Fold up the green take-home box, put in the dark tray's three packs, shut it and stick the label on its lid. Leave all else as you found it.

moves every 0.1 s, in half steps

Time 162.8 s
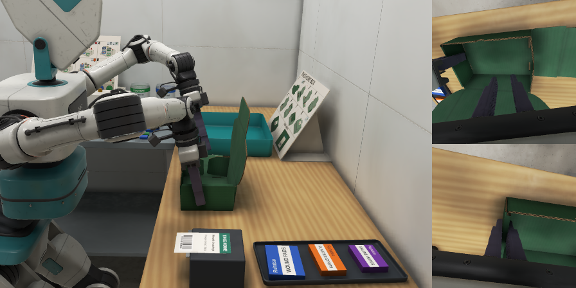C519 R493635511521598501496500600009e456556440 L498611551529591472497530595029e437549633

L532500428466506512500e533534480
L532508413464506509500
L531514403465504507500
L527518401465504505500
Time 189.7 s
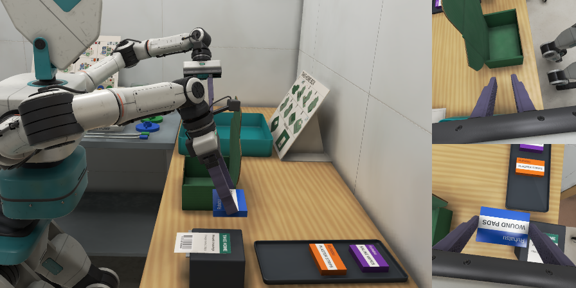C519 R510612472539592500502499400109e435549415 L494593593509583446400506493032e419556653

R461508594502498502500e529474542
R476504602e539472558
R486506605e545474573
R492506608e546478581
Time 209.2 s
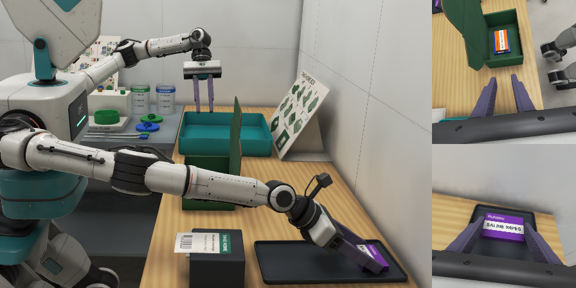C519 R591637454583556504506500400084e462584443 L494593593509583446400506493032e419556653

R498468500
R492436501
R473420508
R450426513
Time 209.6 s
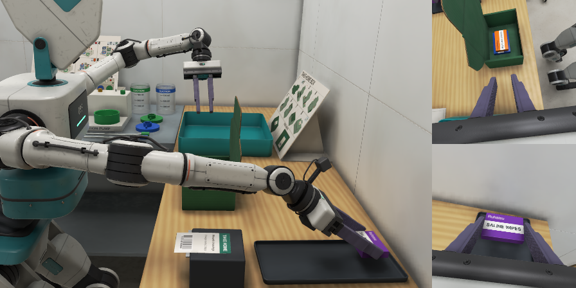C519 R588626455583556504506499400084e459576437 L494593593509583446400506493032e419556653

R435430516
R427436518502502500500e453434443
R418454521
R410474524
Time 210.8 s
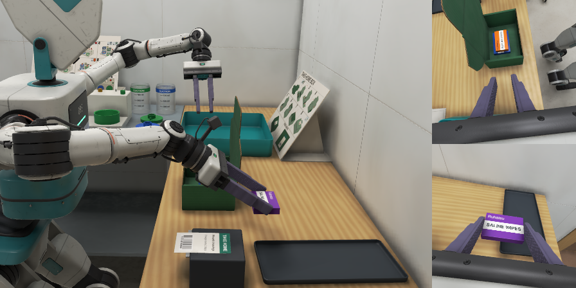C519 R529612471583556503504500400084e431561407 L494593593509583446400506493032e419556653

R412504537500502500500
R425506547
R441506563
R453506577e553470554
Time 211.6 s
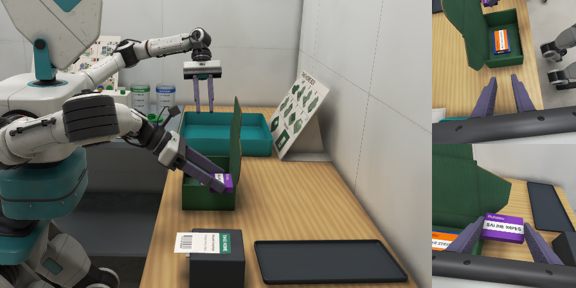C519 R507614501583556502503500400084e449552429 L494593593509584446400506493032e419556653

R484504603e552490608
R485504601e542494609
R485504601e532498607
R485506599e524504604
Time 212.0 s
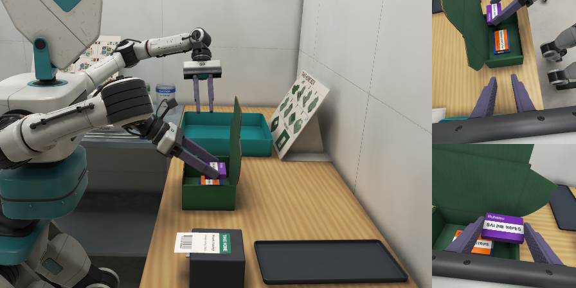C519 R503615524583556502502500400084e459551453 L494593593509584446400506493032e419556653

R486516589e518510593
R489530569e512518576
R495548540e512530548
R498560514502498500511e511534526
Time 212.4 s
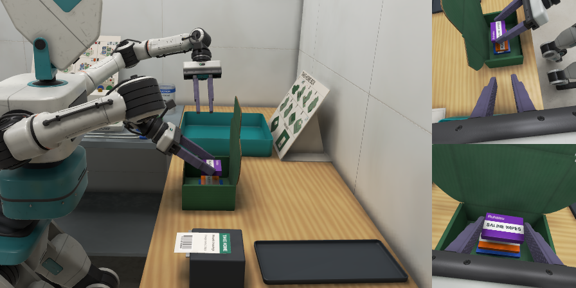C519 R501621539583556502502500400084e462555470 L494593593509583446400506493032e419556653

R500554502
R500538500500500500500
R500518500
hold
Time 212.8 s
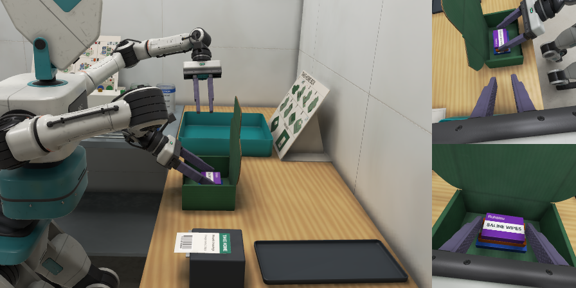C519 R501630539583556502502500400095e463560473 L494593593509583446400506493032e419556653

R498500498
hold
hold
hold
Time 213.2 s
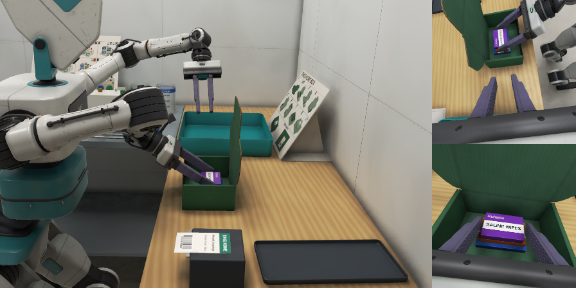C519 R501630539583556502502500400095e463560472 L494593593509583446400506493032e419556653

R500456498500498500500
R503416494498494502460
R503418476496480503460
R504444458491464507460
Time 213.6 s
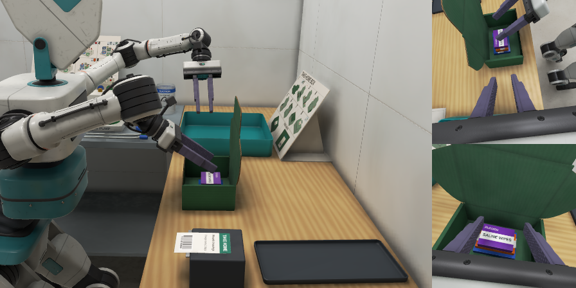C519 R501615536581558510513498401076e461552463 L494593593509583445400506493032e419556653

R505462444489454509460e457472355
R506470440487448510470
R502472438487446510500
R503474436487446510479
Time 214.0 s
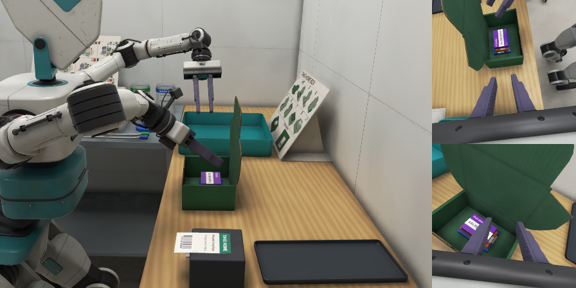C519 R502609522568565533550491414043e448549430 L494593593509583445400506493032e419556653

R502476438487448508500e419506398
R501474444489452509500e429506424
R499474445489454509500
R499478443489454509500
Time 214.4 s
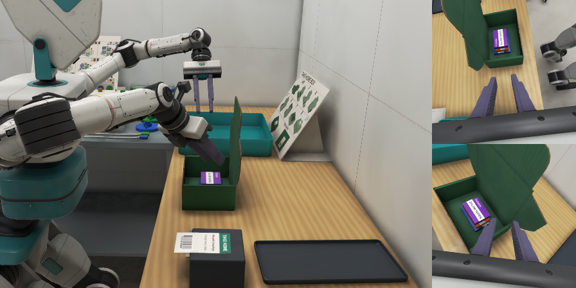C519 R502603509549572549578489438034e433552412 L494593593509583446400506493032e419556653

R500478441487452508500e486544470 L513500496500500502505
R498476437487448508500 L551496483501500506500
R497478435487446510500 L583494471501500510500e587476425
R500478441489450509500 L585494465500500512500
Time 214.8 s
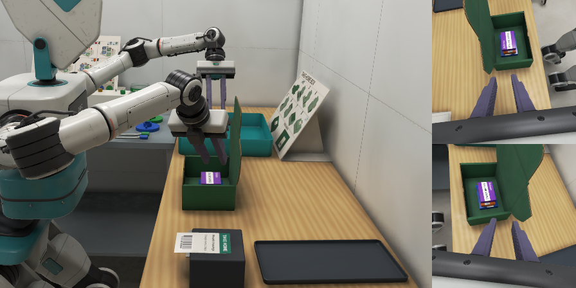C519 R502598497527579555594490468034e432559408 L503592589505584446400501493032e429553644

R501478450489456509500 L579492470501500510500
R515480466491462509500 L555494479499500506500
R538482485492468511503 L526498489
R555486509494478511500
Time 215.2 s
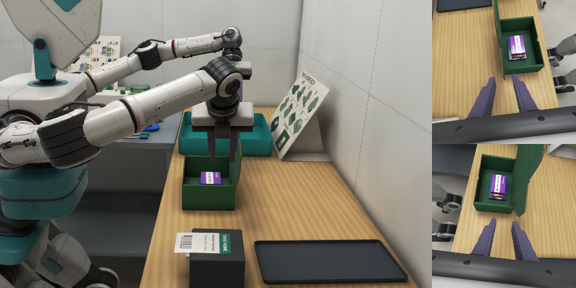C519 R508593489502583555600498500034e441558416 L515591585500584445400496494037e442553628

R567490529496488512500
R566494533499494510500
R541498522499498506503
hold
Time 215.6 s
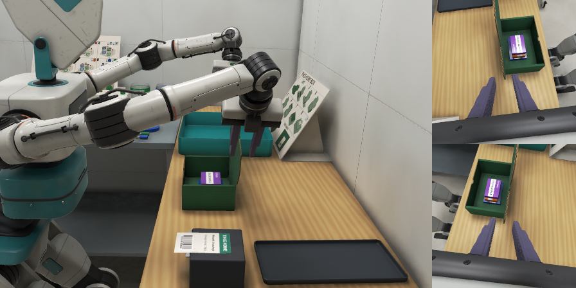C519 R518592495493584555600505505037e454556435 L515591585500584445400496493037e442553629

hold
hold
hold
hold
hold
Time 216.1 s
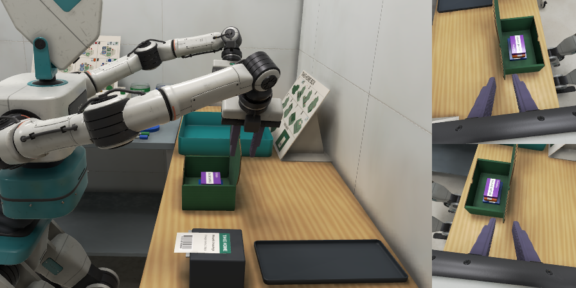C519 R518592495494584554600504504037e454556435 L515591585501584445400496493037e442553629

R500528518500502498500 L500528482500502500500
R497556538500504498500 L501556466500502498500
R496566544500504498500e500518488 L501568460
R495558540500504498500 L501560464
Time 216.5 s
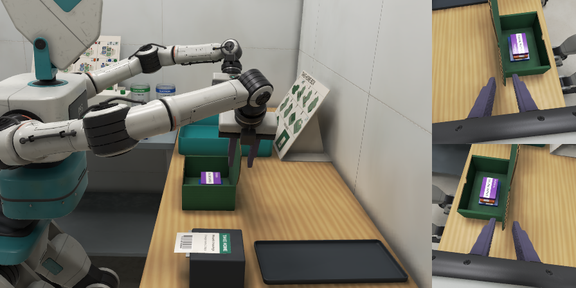C519 R518603502497584554600503502037e454559432 L515603578501584446400497494037e442556631

R495536524 L499536476500502498500
R499514508500502500500
hold
R500498500500500500494 L500500502498500500494
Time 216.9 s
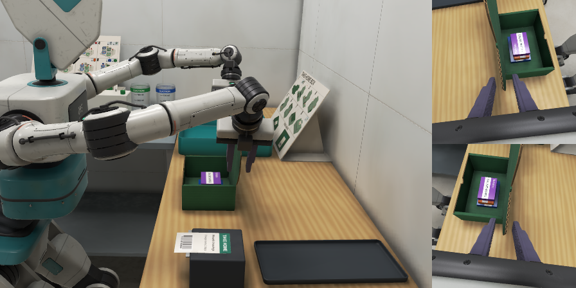C519 R517606504498584555600503500037e454561432 L515606576501584446400498495037e442558631

hold
L500500500
hold
hold
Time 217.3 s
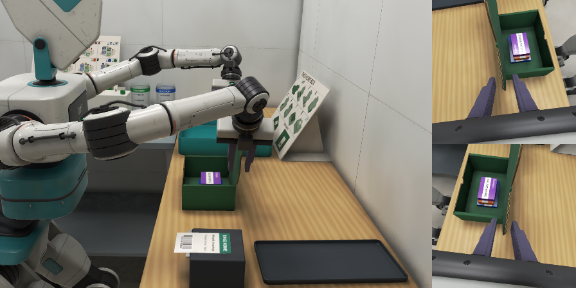C519 R517606504498584555600503500031e454561432 L515606576501584445400498495037e442558632

R500500500500500500494
hold
R500500500500500500494 L500500500502500500494
hold
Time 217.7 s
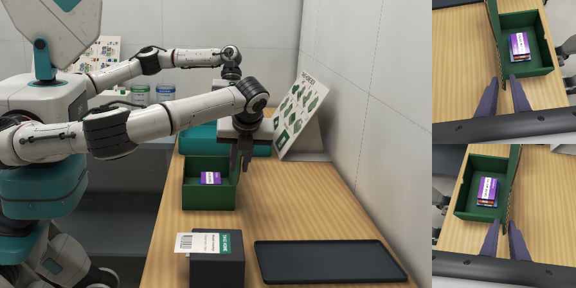C519 R517606504498584555600503500019e454561432 L515606576501584445400498495024e442558631

R500500500500500500494 L500500500500500500494
hold
R500500500500500500496 L500500500500500500494
hold
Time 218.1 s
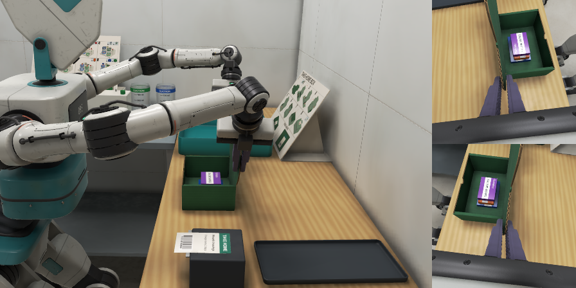C519 R517606504498584555600503500008e454561432 L515606576501584446400498495012e442558631

R500502500500500500497 L500500500500500500496
hold
R500502500500500500497 L500500500500500500497
hold
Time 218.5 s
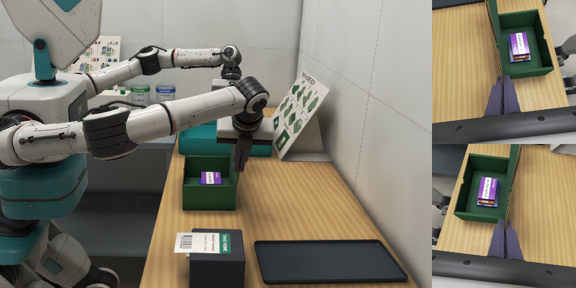C519 R517606504498584555600502500002e454561432 L515605576501584445400498495003e442558631

hold
R500502500500500500504
L500500500500498500497
hold
L502500500500500500500
R500500500500502500500 L502500500500498500504
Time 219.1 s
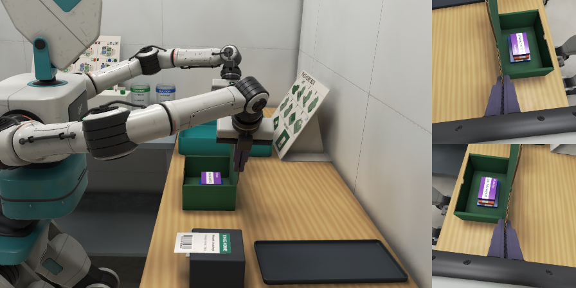C519 R517606504498584555600502500002e454561432 L515605576501584445400498495002e442558631

R496500501498516498500 L496500499500484498500
R492498501499530496500 L490498499501470496500e460480543
R490496503499534496500 L488496496501464496500e452476544
R492494503501536496500 L491494495501464496500
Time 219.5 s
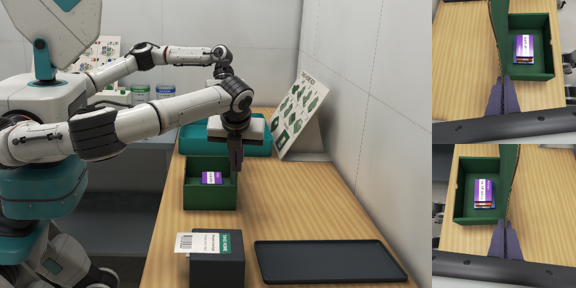C519 R516606504510584554598500482002e449559425 L514605576513584447403500476002e435555639

R496496503501536496500 L495494493499464496500
R499496504501534496500 L497496494499464496500
R501496504501534496500 L499496492499464496500
R503498504501536496500 L501498490499464496500
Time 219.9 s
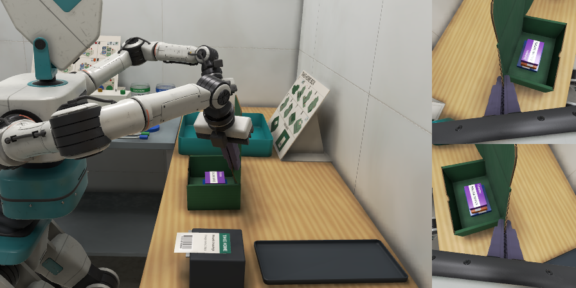C519 R515605505526583550590497457002e443555420 L513605574530583452413503451002e428551644

R505498507503536496500e486472500 L503498490499464496500
R507500507503534496500 L505500491499464496500
R509500507503534496500 L508500489499464496500e488462486
R509500507503536496500 L508502489499464496500e494468483
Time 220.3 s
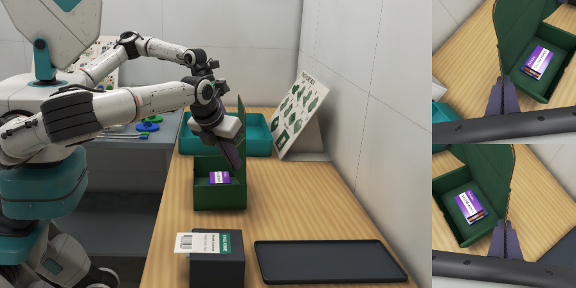C519 R516605506541581542576496435002e441550420 L514604572545581462430505429002e424545643

R509500507503536494500 L508502489497464496500e500478484
R509502509503534494500 L510502489497462496500e506484483
R511500510503534496500 L510502487497462496500e513484478
R511502508503534496500 L510502487496464497500e514478470
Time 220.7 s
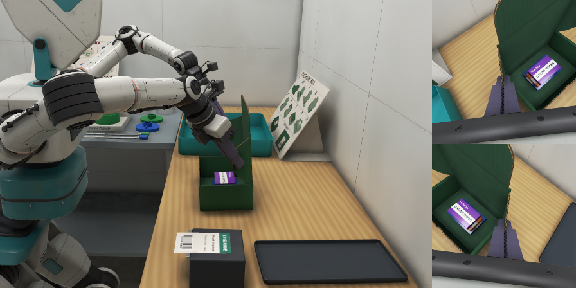C519 R518605508553579531555495417002e441543425 L515605570557578475453505412002e425540639

R511502510505536495500 L510502487497464496500e520486470
R511502510505536495500 L510504487497464496500e525490467
R513502510504534497500 L510504487495464495500e524484459
R511502511504534497500 L510504487495462495500
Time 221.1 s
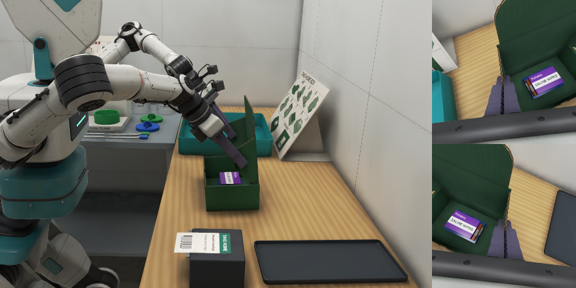C519 R521606510562576518532497405002e443538434 L518605567564576489479503402002e429537632

R509502509505536495500 L510502485495462495500
R509502511507534495500 L510502487495464495500
R505506509505530491500 L508506489495470491500
R501510506504524484500 L503512492496476485500
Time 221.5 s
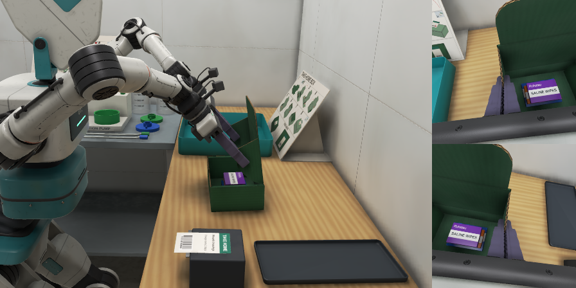C519 R522607513568573505507500400002e446535444 L520606564569572504505500400002e434533621

R494516501503514476500 L492518497499486478500
R488520498502504470500e504500515 L486522500502494470500
R486522496503502466500e510506517 L486524502503498466500e522530501
R488522498503502466500 L488524502503498466500
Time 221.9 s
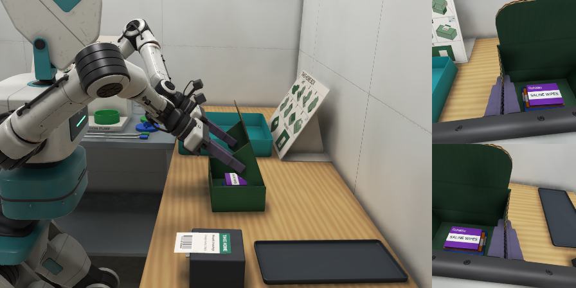C519 R520611513583556503502502400003e448536448 L517610563583556507510498401002e437536619

R490524499503502466500 L490526503503498466500
R490524497503502464500 L490524501503498466500
R490522499503502466500e536542545 L492524501503498466500
R492520499502502468500e534542549 L494522501502498468500
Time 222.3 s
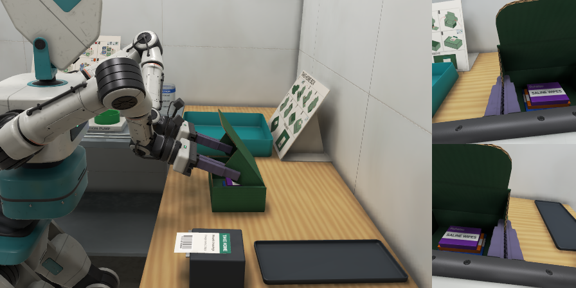C519 R518616513595532503502503400003e455543455 L515615563594532508509497400003e445545614

R494514501503502480500 L496514499500498482500
hold
R498500500500500500500 L500500500
R500500500
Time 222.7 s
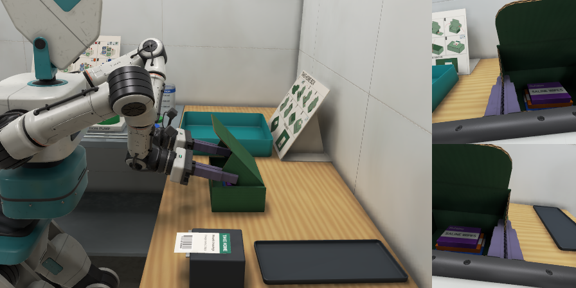C519 R517617513597524503502504400003e458547459 L514617563597524508510496401002e449549611

L500500500500498500516
hold
hold
hold
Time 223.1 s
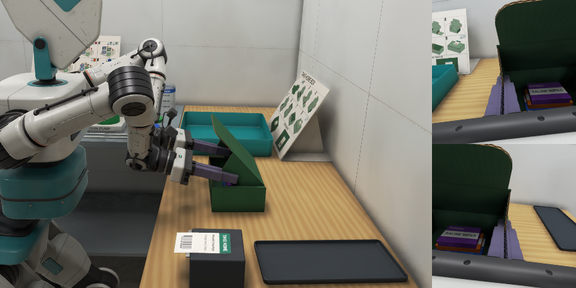C519 R517617513597524503502503400002e458547459 L514617563597524509510496401002e449549611

hold
hold
hold
hold
L496498501
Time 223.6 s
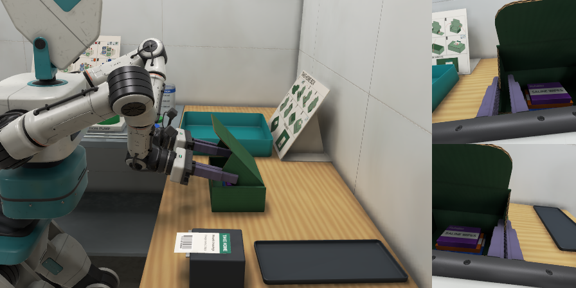C519 R517617513597524503502503400002e458547459 L514617563597524509510496401018e449549611

L466490497500502500500e494488497
L434482495502502500500e490478497
L430476499505504505500e483470504
L446474509511504511500e471458522
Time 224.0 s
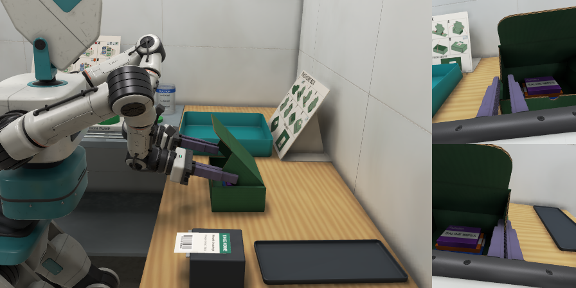C519 R517617513597524503502503400002e458547459 L503614562596525507508498400018e446545611

L474472527521508523500e441438549
L495468538532514534500e412430571
L505460539535518537500e406448582
L508454529536522533500e419476578
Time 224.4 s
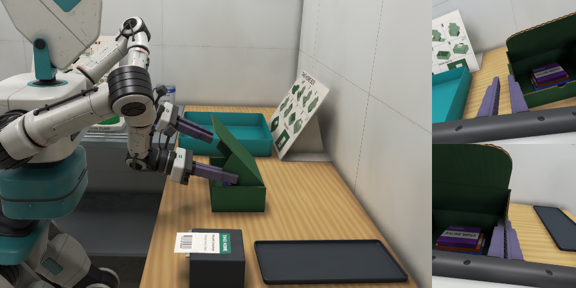C519 R517617513597524503502503400002e458547459 L500606569589544506497520402018e430532625

L512446518536526529500e434488558
L515438508539530527500e448490540
L518434504539532525500e463492523
L518436504537532525500e475486507
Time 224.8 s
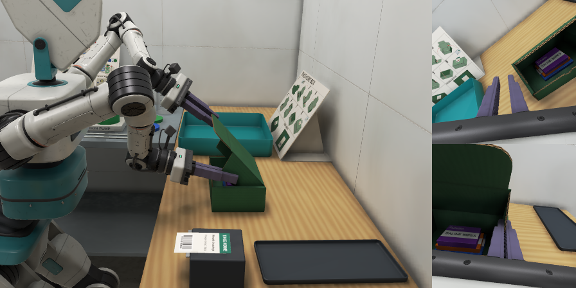C519 R517617513597524503502503400002e458547459 L503595572581559503474540412018e419530635

L516440498537534525500
L518446488537536525526
L520462474535536523500
L521478460533538523500
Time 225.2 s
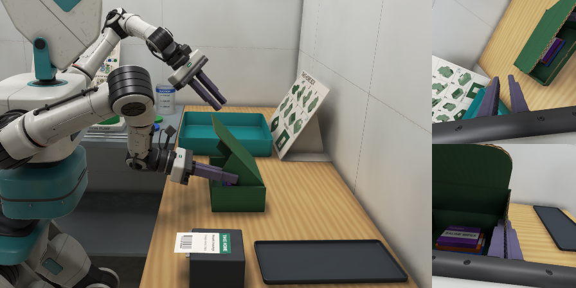C519 R517617513597524503502503400002e458547459 L507582570569572502446554435019e419526630

L526494441531540522500
L528506423530542520500
L529512415530542520500
L527514417528540520500
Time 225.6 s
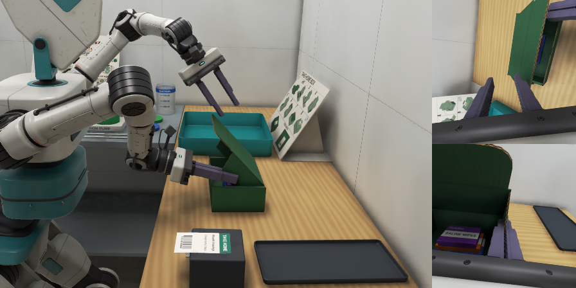C519 R517617513597524503502503400002e458547459 L513581556556583501422554469044e432527613

L514518425522532515500
L498522437515524510500
L480526453507512505500e504498466
L468532469502504500500
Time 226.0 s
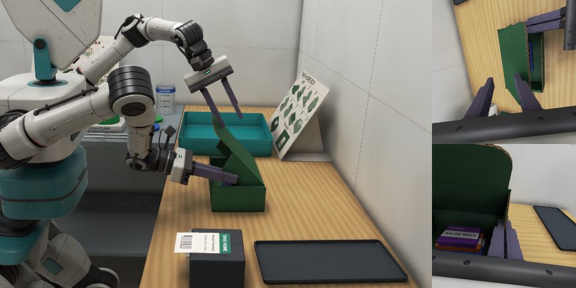C519 R517617513597524503502503400002e458547459 L513587540546589502412547495044e438529599

L472544484
L481558491
L503568496
L520564499
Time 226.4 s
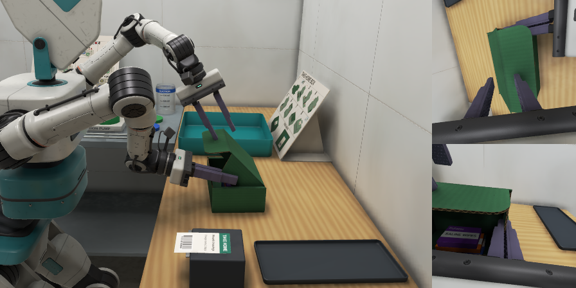C519 R517618512597523503502504400003e458548459 L509594538547588503412548496044e439530600

L520540499
L508520499
L492498499
L482482500
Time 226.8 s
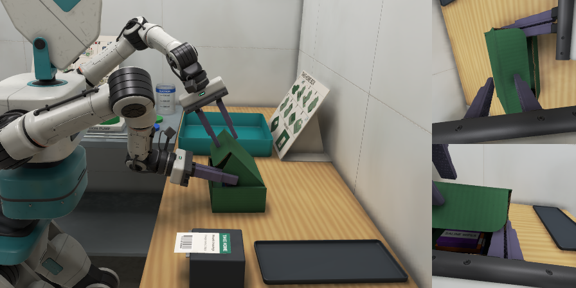C519 R517618512597524503502504400003e458548459 L510599537547588503412547496044e440531600

L486482500
hold
L500500500
hold
